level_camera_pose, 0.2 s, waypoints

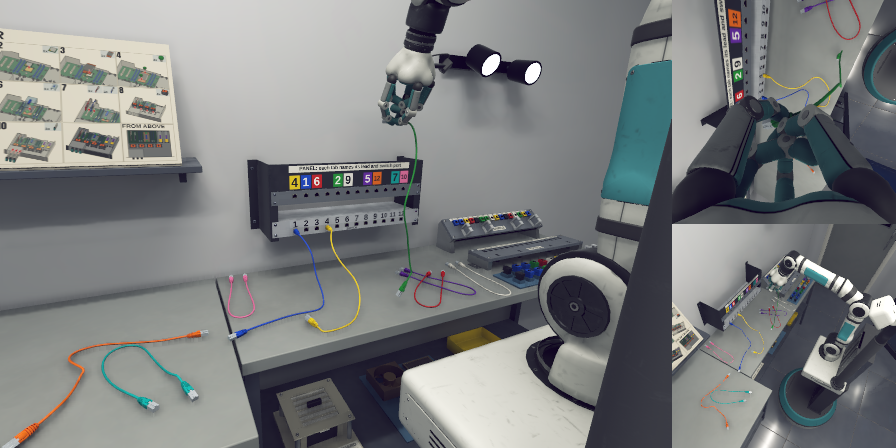R 138 -11 826, -15 91 38, -38 30 -87, 7, tips 0 -5 140, -14 5 115, 5 10 138, -8 15 141, 20 7 90. Base. Camera 1308, 0 27 96, 100 -2 0
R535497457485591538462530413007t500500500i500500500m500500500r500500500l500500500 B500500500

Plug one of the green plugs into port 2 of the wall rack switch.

R535497457485591538462530413000t500515487i495501492m496488492r504490494l499499504
